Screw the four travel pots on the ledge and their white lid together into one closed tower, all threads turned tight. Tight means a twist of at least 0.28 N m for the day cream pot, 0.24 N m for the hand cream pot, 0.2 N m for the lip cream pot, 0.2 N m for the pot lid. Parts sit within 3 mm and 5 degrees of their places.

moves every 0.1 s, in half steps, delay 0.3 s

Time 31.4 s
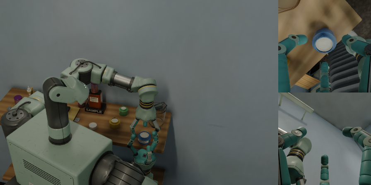C537 R516753507500400500596500473080t500452647i541524647m459524647e546786448 L517779547500600500584500445076t500546647i540477647m460477647e448710559

L499512497t500494500i496502500m504502500
L498504499t500494500i496502500m504502500
Lt500494500i496502500m504503500
Lt500494500i496503500m504503500
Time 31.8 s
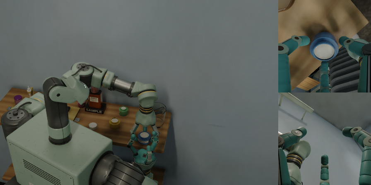C537 R516753507500400501596500473080t500452647i541524647m459524647e546786448 L517785547500600500584500445065t500540647i536480647m464479647e449714558

L498492499t500499500i500501500m504503500
L496484498t500497499i496502499m504502499
L496468498t500493498i491505498m508504498
L496452498t500489496i487507496m511506496
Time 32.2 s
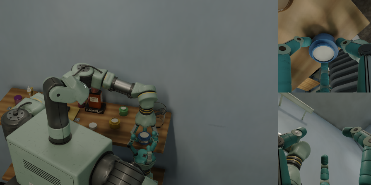C537 R516753507500400500596500473080t500452647i541524647m459524647e546786448 L517786547500600500584500445056t500534647i532481647m468482647e449714558

L498424495t500490497
L498398490500496500500
L498376481500480500500
L495366469500458500500
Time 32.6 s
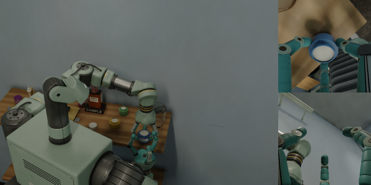C537 R516753507500400501596500473080t500452647i541524647m459524647e546786448 L517782547500600500584500445054t500533647i532482647m469482647e449712559

L496366453500430500500e505432485
L496374440500406500500
L495390428500392500500
L496406422500386500500
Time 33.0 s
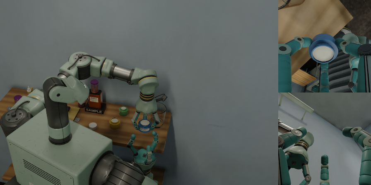C537 R516753507500400500596500473080t500452647i541524647m459524647e546786448 L517763545500600500589500454053t500532647i531482647m469482646e448699558

L494424417499384502500
L494436417499384502500
L494452417499384502500e534496477
L495466420500382500500e535510479
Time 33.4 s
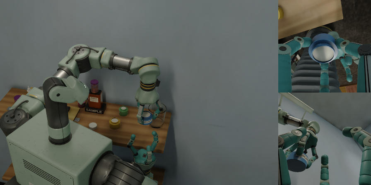C537 R516753507500400500596500473080t500452647i541524647m459524647e546786448 L517744534500600500599500510053t500532647i531482647m469482646e450690555

L495482424500382500500
L496494431500382500500
L495508444500384500500
L495518455500386500500
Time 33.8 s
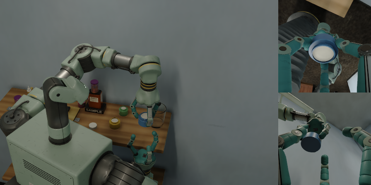C537 R516753507500400500596500473080t500452647i541524647m459524647e546786448 L517735520500600500571500571053t500532647i531482647m469482646e455688551

L495524470500402500500
L495524482500424500500
L496518491500454500500
hold
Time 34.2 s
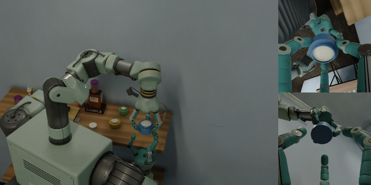C537 R516753507500400500596500473080t500452647i541524647m459524647e546786449 L516736510500600500510500599053t500532647i531482647m469482646e460693548

L496500498498492499500
hold
hold
L498498499500500500500
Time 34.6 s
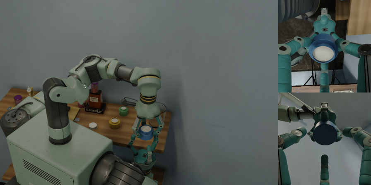C537 R516753507500400500596500473080t500452647i541524647m459524647e546786449 L516740507500600500476500597053t500532647i531482647m469482646e462697548

Rt500505500i496497500m504497500 L497506501
L498522504e499528506
Rt500505500i496498500m504497500 L497536505
Rt500505500i495498500m504498500 L497542505
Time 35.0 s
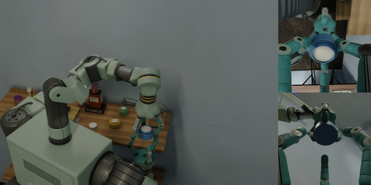C537 R516753507500400500596500473079t500452647i541524647m459524647e546786448 L516740507500600499475500597053t500532647i531482647m469482646e462698548

Rt500505500i495498500m505498500 L496536503
Rt500506500i496497500m505498500 L496528500
Rt500506500i496497500m505497500 L496516498
Rt500506500i495497500m504497500
